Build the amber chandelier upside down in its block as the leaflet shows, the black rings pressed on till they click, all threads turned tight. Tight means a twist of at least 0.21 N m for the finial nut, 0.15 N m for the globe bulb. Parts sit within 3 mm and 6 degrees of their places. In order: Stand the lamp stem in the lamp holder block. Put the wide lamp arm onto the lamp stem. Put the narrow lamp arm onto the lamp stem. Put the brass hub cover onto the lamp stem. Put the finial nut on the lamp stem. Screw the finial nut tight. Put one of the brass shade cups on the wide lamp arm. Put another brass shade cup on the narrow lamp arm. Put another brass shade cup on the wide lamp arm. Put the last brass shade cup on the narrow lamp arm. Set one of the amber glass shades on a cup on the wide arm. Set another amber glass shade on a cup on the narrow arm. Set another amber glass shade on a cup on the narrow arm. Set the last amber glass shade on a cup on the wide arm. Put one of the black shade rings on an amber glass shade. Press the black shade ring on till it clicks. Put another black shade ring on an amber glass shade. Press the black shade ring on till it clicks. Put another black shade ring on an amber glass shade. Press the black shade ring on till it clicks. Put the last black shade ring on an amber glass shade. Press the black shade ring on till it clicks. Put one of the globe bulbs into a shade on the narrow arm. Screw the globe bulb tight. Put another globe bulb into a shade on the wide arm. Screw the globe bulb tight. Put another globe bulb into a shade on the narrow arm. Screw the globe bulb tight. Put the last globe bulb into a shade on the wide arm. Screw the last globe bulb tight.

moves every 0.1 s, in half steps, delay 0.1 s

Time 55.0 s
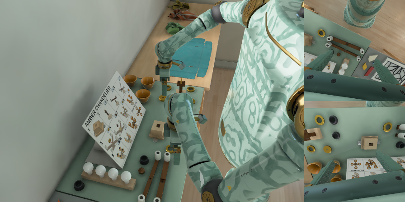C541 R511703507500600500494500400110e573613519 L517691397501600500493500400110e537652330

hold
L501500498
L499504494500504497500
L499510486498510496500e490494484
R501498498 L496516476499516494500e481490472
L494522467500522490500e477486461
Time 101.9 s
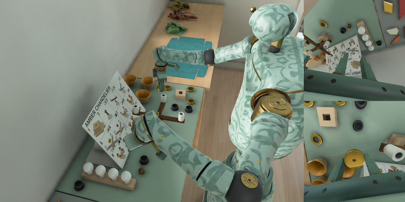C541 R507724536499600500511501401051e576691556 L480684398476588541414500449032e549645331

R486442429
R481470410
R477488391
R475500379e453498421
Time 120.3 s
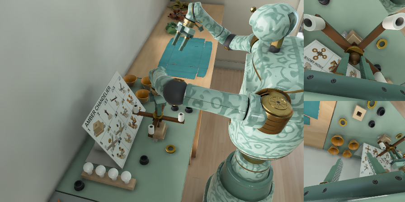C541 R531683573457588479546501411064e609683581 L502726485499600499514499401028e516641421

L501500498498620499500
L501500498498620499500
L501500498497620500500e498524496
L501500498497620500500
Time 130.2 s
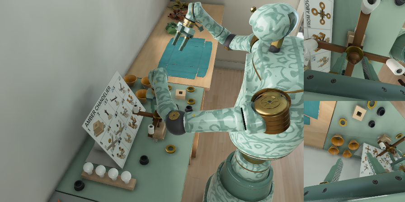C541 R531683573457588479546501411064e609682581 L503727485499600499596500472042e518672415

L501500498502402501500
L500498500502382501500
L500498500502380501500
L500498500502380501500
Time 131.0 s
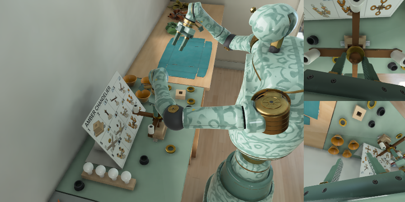C541 R531683572457588479546501411064e609683581 L503727485499600499540501592042e516665414

L503498500503380500500
L501498498502380501500
L500498500502380501500
L500500500502380501500
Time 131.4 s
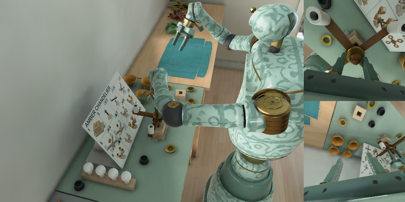C541 R531683572457588479546501411064e609683581 L503727485499600499455500589042e515661415

L500498500502380501500
L501498498503380500500e498470506
L500498500503380500500
L500498500502380501500
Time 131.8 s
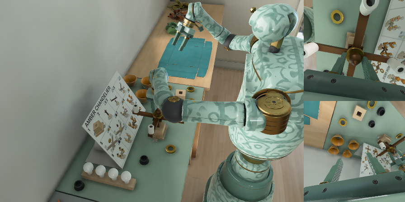C541 R531683572457588479546501411064e609683581 L503727485499600499402499521042e515655416

L501500498502380501500
L500498500503380500500
L501498498503382500500
L501498498502382501500
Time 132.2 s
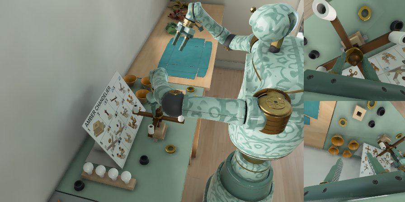C541 R531683573457588479546501411064e609683581 L503727485499600499422499438042e515650417

L501500498502380501500e504468514
L500500500503380500500
L500498500503386500500
L501498498502418501500
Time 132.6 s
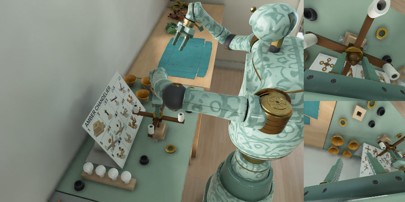C541 R531683573457588479546501411064e609682581 L502727485499600499497499400042e516644419

L501498498500456500460
L503498500500484500460
L501500498500496500469
hold
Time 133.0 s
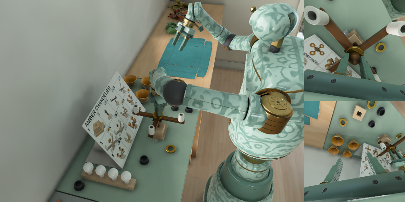C541 R531683573457588479546501411064e609683581 L503727485499600499537499407029e516641421

hold
hold
L500500500498550499500
L500500500498598499500
L501500498498618499500
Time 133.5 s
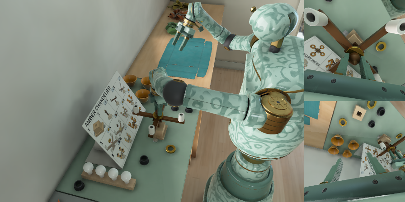C541 R531683573457588479546501411064e609682581 L502727485499600499525499403029e516642420

L501500498498620499500e496524489
L501500498498620499500
L501500498497620500500
L501500498497620500500
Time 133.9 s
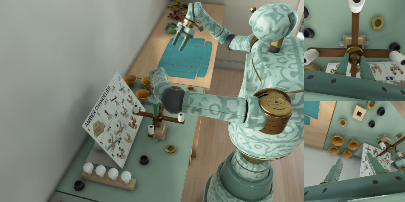C541 R531683573457588479546501411064e609683581 L502727485499600500442499419029e515648418

L501500498496620499500
L501500498496620499500
L501500498497620500500
L501500498498620499500
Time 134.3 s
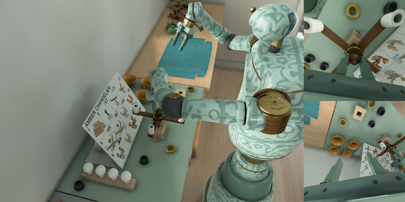C541 R531683573457588479546501411064e609683581 L502727485499600499400499493029e515654416

L503500497498620499500e501518496
L503500497498620499500
L504500498497620500500
L504500498496620499500
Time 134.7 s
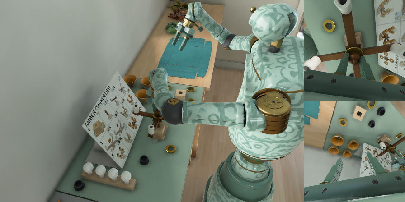C541 R531683573457588479546501411064e609683581 L502727485499600500431499573029e515659415

L503500497497620497500
L501500498497620497500
L501500498496620499500
L503500497497618500500
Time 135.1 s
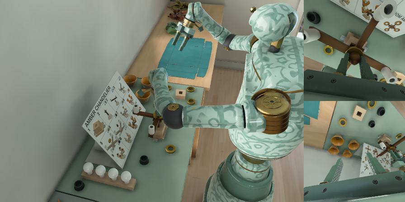C541 R531683573457588479546501411064e609683581 L503727485499600500513500599029e516664414

L503500497497620500500
L501500498496620499500
L501500498496620499500
L500500497498620499500
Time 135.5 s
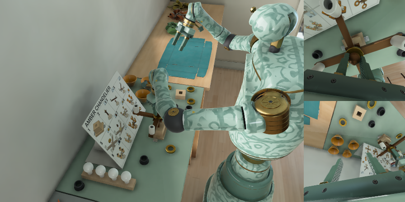C541 R531683573457588479546501411064e609683581 L503727485499600500584501554029e517669414

L500500497498614499500
L500500497498580499500
L501500498497544500513
L501500498500518500500
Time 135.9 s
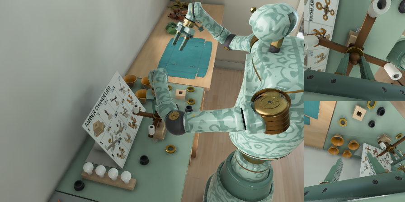C541 R531683573457588479546501411064e609683581 L503727485499600500598501480029e518672414

L501500498500506500500
hold
hold
hold
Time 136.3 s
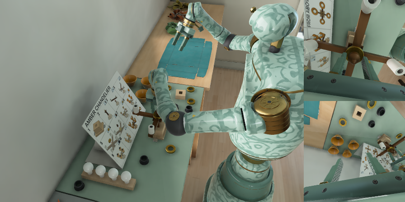C541 R531683572457588479546501411064e609683581 L503727485499600499596501472042e519673414

hold
L500498500500450500500
L502498501502402501500
L503500500502380501500e491476498
L501500498503380500500
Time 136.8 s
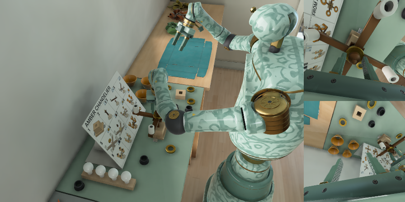C541 R531683572457588479546501411064e609683581 L503727485499600499600501507042e518671415

L498498499502380501500
L501498498502380501500
L502498501502380501500
L500500500502380501500
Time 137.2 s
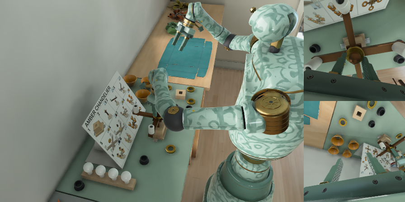C541 R531683572457588479546501411064e609683581 L503727485499600499558501581042e516666414

L500498500502382501500
L503498500503380500500
L501498498503380500500
L501500498502380501500
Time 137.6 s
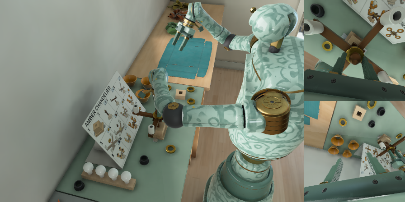C541 R531683573457588479546501411064e609683581 L503727485499600499475501597042e516662415

L500498500502382501500
L502498501502380501500e498470506
L500498500502378501500
L500498500503380500500
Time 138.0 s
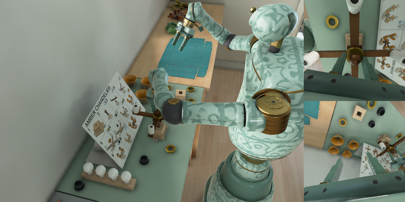C541 R531683573457588479546501411064e609683581 L503727485499600499409499542042e515657415

L500500500503380500500
L501500498503382500500
L501498498502380501500
L501498498500380500500
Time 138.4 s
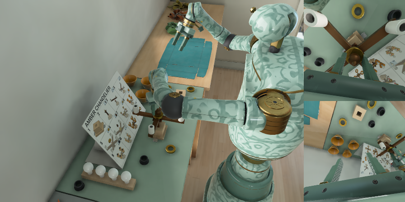C541 R531683572457588479546501411064e609683581 L503727485499600499410499457042e515652416

L500498500502380501500e503468515
L500500500503380500500
L501498498503380500500
L501498498502386501500
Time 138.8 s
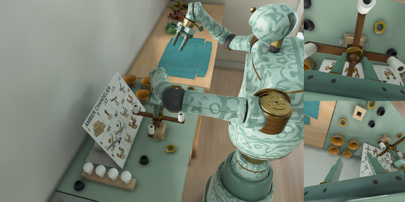C541 R531683573457588479546501411064e609683581 L502727485499600499476499403042e515646419

L501498498502420501500
L500498500500458500460
L500498500500482500460
L500500500500494500460
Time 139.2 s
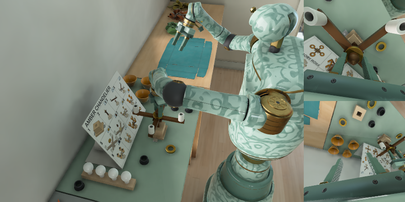C541 R531683573457588479546501411064e609683581 L502727485499600499536499407042e516642420

L501500498
hold
L501498498500502500469
hold
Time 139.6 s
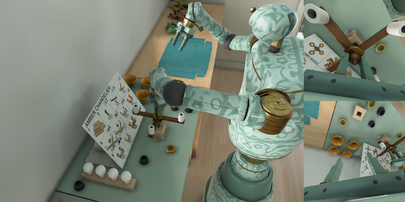C541 R531683573457588479546501411064e609683581 L502727485499600499539499408029e516642420

hold
L503500500500546500500
L503500500498590499500e498516490
L503500500498610499500
